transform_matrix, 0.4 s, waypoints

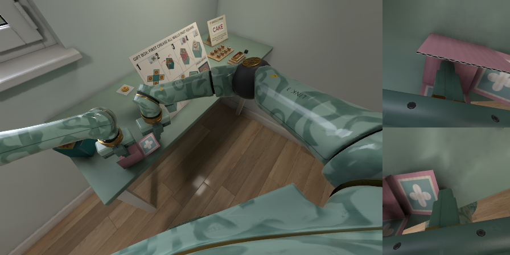R 488 11 833, -1 6 -100, 26 -96 -6, 0. L 452 142 818, 0 -1 -100, 28 -96 0, 0. Base. Head -18 54. Camera 142 -23 1342, 55 -18 -81, -31 -95 0
right matrix: 0.965 0.262 -0.013 0.488 0.262 -0.963 0.061 0.011 0.004 -0.063 -0.998 0.833; gripper: 0.000
left matrix: 0.961 0.277 -0.004 0.452 0.277 -0.961 -0.005 0.142 -0.005 0.004 -1.000 0.818; gripper: 0.000
base: 0.000 0.000 0.000
head: -0.319 0.950

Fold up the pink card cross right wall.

right matrix: 0.964 0.254 -0.077 0.480 0.266 -0.915 0.304 0.039 0.007 -0.314 -0.950 0.865
left matrix: 0.960 0.279 -0.006 0.451 0.279 -0.960 -0.006 0.142 -0.007 0.004 -1.000 0.813
base: 0.000 0.000 -0.001
